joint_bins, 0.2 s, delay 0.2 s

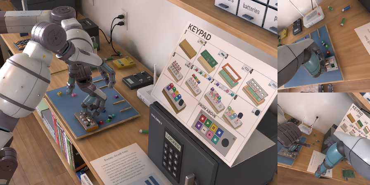R joints 12 78 68 122 88 -98 21, 498 -546 340, 0 0 -100, 100 0 0, 119, tips 21 -14 152, 30 130 154, 6 130 155. L joints 127 -13 -92 88 80 -98 121, 536 -371 63, -37 -10 -92, -86 -35 38, 0, tips 24 -46 133, 27 -71 135, 8 -54 93. Torso joints 277. Camera 243 -1536 1018, 34 75 -57, 92 -40 1

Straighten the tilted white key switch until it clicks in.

128 128 128 128 128 128 128 255 128 128 128 128 128 128 128 128 128 127 127 127 128 127 128 129 1 128 128 128 128 128 128 128 128 128 128
